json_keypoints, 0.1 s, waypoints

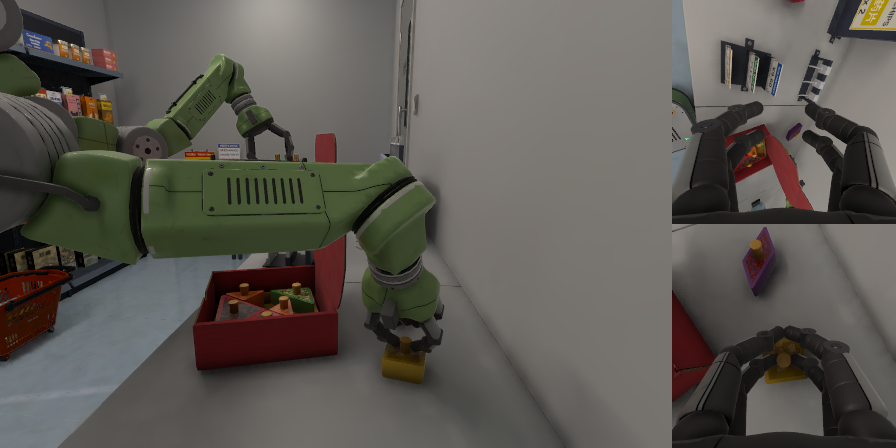R 699 5 816, 32 48 -82, 83 -56 -1, 0, tips 18 -6 147, 18 7 147, -18 14 147, -18 -15 147. L 524 505 1028, 50 -19 -85, 87 3 50, 46, tips 18 31 146, 18 -31 146, -18 -31 146, -18 31 146. Base. Camera 518 -447 1083, 16 96 -23, 99 -16 1
{"right": {"points": [661.1, -52.8, 914.5, 690.9, 10.3, 816.4, 707.5, -0.9, 816.3], "thumb": [18.4, -6.2, 146.7], "index": [18.4, 7.4, 146.8], "middle": [-18.4, 13.8, 146.8], "ring": [-18.4, -14.9, 146.8]}, "left": {"points": [465.1, 527.0, 1129.7, 552.9, 505.6, 1044.3, 496.0, 503.4, 1011.6], "thumb": [18.4, 30.6, 146.2], "index": [18.4, -31.1, 146.4], "middle": [-18.4, -31.1, 146.4], "ring": [-18.4, 31.2, 146.4]}, "base": [0.0, 0.0, 0.000]}

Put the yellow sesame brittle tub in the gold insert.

{"right": {"points": [658.5, -54.4, 923.4, 689.4, 8.3, 825.4, 705.8, -3.1, 825.3], "thumb": [18.4, -1.2, 143.7], "index": [18.4, 0.4, 142.8], "middle": [-18.4, 4.8, 142.8], "ring": [-18.4, -6.0, 142.8]}, "left": {"points": [465.2, 527.3, 1129.5, 552.7, 505.9, 1043.8, 496.5, 503.7, 1011.5], "thumb": [18.4, 31.3, 146.8], "index": [18.4, -30.5, 146.8], "middle": [-18.4, -30.5, 146.8], "ring": [-18.4, 30.5, 146.8]}, "base": [0.3, -0.6, 0.000]}
